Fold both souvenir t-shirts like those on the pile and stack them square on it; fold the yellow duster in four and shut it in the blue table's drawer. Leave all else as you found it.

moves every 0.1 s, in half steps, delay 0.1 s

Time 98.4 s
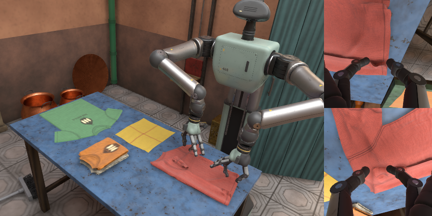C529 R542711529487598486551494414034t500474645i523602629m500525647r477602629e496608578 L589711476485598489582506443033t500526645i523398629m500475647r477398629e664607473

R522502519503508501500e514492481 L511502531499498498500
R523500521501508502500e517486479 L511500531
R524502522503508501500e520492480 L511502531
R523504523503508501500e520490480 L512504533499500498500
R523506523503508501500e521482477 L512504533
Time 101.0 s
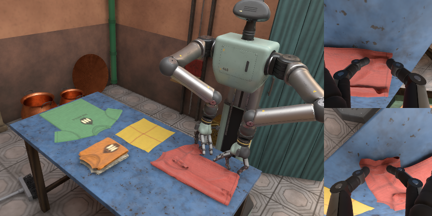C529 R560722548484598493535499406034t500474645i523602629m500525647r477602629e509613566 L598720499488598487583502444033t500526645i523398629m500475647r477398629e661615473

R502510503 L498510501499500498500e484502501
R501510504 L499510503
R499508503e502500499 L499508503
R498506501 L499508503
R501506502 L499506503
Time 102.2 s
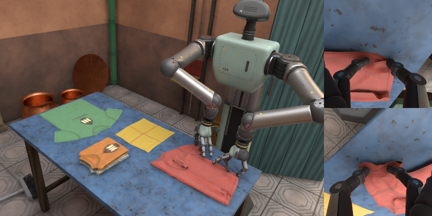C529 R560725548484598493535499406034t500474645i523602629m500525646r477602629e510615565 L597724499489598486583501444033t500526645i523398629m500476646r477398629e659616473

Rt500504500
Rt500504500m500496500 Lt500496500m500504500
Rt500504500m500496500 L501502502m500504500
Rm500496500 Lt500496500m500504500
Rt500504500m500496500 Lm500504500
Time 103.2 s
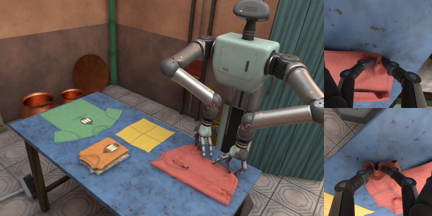C529 R560725548484598493535499406014t500482645i523602629m500514647r477602629e510615565 L597724499489598486583501444012t500517645i523398629m500487647r477398629e659616473

Rt500505500 Lm500505500
Rm500495500 Lt500496500m500505500
Rt500504500m500495500 Lt500495500m500506500
Rt500504500m500495500 Lm500506500
Rt500505500m500494500 Lt500495500m500501499
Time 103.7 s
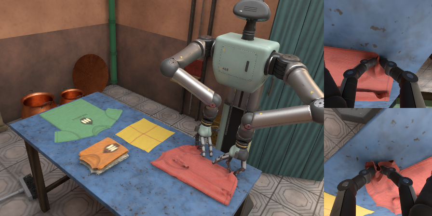C529 R560725548484598493535499406004t500487645i523602629m500508647r477602629e510615565 L597724499489598486583501444003t500512645i523398629m500492648r477398629e659616473

Rt500501500m500498499 Lt500498499m500504498
Rt500505498i500499502m500491496r500499501 Lt500494497i500502502m500511495r500502502
Rt500510496i500496503m500484493r500494505 Lt500491496i500505504m500517493r500504504
Rt500512495i500494505m500481491 Lt500489495i500506505m500520491r500506505
Ri500494505r500494505 Li500506505r500506505
Ri500494505r500494505 Li500506505r500506505
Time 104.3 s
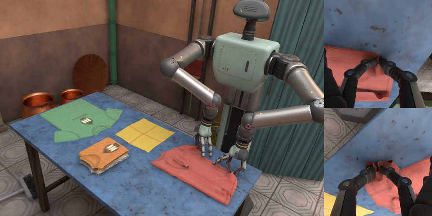C529 R560725548484598493535499406002t500488645i523598633m500507647r477597633e510615565 L597724499489598486583501444001t500511645i523402633m500492647r477402633e659616473

Ri500493505r500493505 Li500507505r500506505
Ri500493504r500493505 Li500507504r500507505
Ri500493504r500493504 Li500507504
Ri500493504r500493504 Li500507504
Ri500493504r500494503 Li500507504r500504502
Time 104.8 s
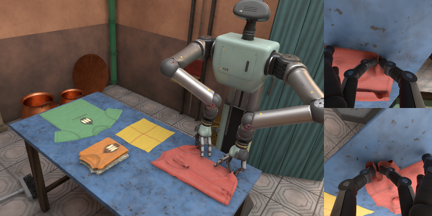C529 R560725548484598493535499406002t500488645i523588639m500507647r477587640e510615565 L597724499489598486583501444001t500511645i523412640m500492647r477411640e659616473

Ri500494503r500494503 Li500507504r500504502
Ri500494503r500495503 Li500507503r500505503
Ri500495503r500495502 Lr500505503
hold
Lr500502501
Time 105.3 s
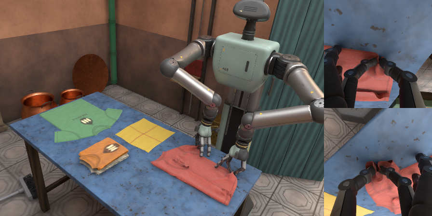C529 R560725548484598493535499406002t500488645i523579644m500507647r477579645e510615565 L597724499489598486583501444001t500511645i523422645m500492647r477417643e659616473

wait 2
Lr500501500
hold
Lr500501500
Lr500502501
Lr500503501
Lr500502501
hold
R501502504 L503500505
R501498504 L507498507
R501494504499498498500 L507496507
R501492504497498499500 L508492509
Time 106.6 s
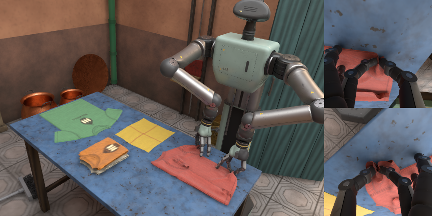C529 R560725548484598493535499406002t500488645i523578645m500507647r477578645e510615565 L598724499489598486583501444001t500511645i523423645m500492647r477422645e659616473

R501488504497498499500 L508490509501500502500
R501486504 L507488507
R499486506497496499500 L506488506501500502500
R498484504 L503490505
R498482504499496498500 L502490503501500502500
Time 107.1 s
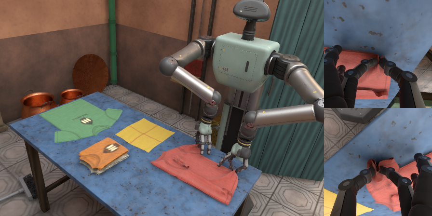C529 R560722549485598490538497407002t500488645i523578645m500507647r477578645e508613566 L600721501488598487583503444001t500511645i523423645m500492647r477422645e662615473

R498480501501494497500 L503488501503500501500
R496478498499492496500 L503486498503500498500
R493474493501490494500 L502486496503500498500
R489472491501490494500 L501488497504500499500
R487472487501490494500 L499488496506500498500
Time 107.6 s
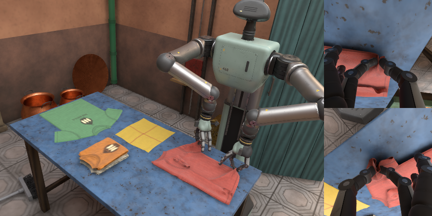C529 R559716548488599490543496410002t500488645i523578645m500507647r477578645e504609569 L601718500488599490583504444001t500511645i523423645m500492647r477422645e665613473

R487470484501488494500 L499486496505500497500
R486470483501488494500 L498486494505500497500
R483472482501488494500e482472517 L497488492505500497500
R482472480501484494500 L497490492508500497500
R481472479501482494500 L496490491508500497500
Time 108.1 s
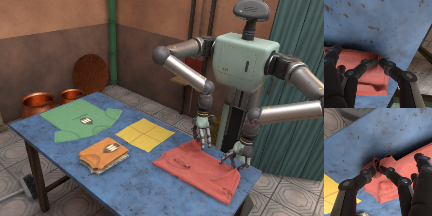C529 R555708543495599490552494415002t500488645i523578645m500507647r477578645e499601574 L600715498490599495583505444001t500511645i523423645m500492647r477422645e666610473

R482472476501484494500 L494490487507500496500
R478476474501484494500 L493490486507500496500
R478480474501482494500 L493490486508500497500
R479484471503480493500 L493492486508500497500
R480488473504480495500 L494494487507500496500
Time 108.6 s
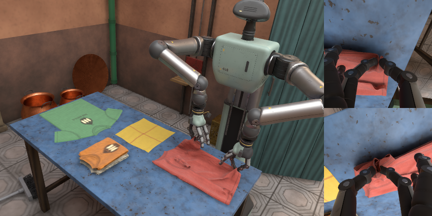C529 R550702536501600491566493425002t500488645i523578645m500507647r477578645e494596580 L599713494493600503583507445001t500511645i523423645m500492647r477422645e666608473

R479490471504480495500 L492496488508500495500
R477490469504480495500 L491496487509500496500
R477492469504480495500 L491496487508500497500
R479494471504480495500e509490492 L491496487507500496500e481492500
R480498473504482495500 L491496487507498496500e477492498
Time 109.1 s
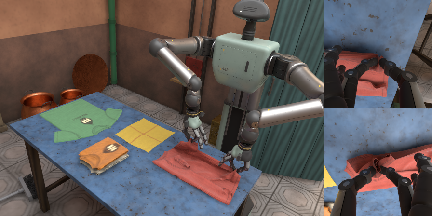C529 R544699527507600497579492439002t500488645i523578645m500507647r477578645e494594580 L597712490497599511583508445001t500511645i523423645m500492647r477422645e664608473

R480500473504482495500 L491498489508498497500
R481504474504480495500 L492502491508500497500
R479508475504480495500 L492502491508500497500
R481510474505482497500 L492502491506500498500
R482512476505482497500 L493502490505500497500
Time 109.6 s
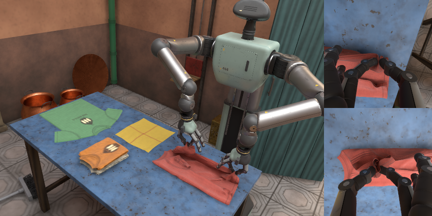C529 R538700519513599503588490454002t500488645i523578645m500507647r477578645e498593576 L594712487500598518584510446001t500511645i523423645m500492647r477422645e659607472

R486514478505484497500 L495502492505500497500
R485514481503484498500 L494504494505500497500
R486514483503486498500 L496504493505500497500
R487514484503490498500 L497504495506500498500
R488516486503490498500 L495506496504500499500
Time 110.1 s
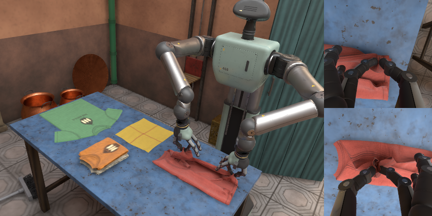C529 R534705513515598510594489467002t500488645i523578645m500507647r477578645e504595569 L593714484503597524584510447001t500511645i523423645m500492647r477422645e655608472

R490516488503490498500 L496506498503500498500
R491518489502490499500 L496504498503500498500
R491516489502492499500 L496504498
R492516491503492501500 L496504498502500499500
R493514493503492501500 L498504497503500498500
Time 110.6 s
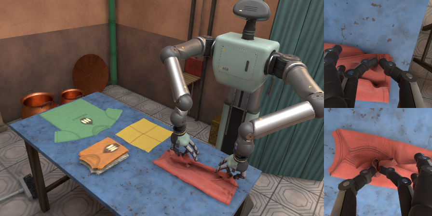C529 R531710509515598515596488476002t500488645i523578645m500507647r477578645e510599564 L592715482504596527584511447001t500511645i523423645m500492647r477422645e652609472

R494514494502494499500 L499504498
R495512496502494499500 L497504499502498499500
R497506499
hold
hold
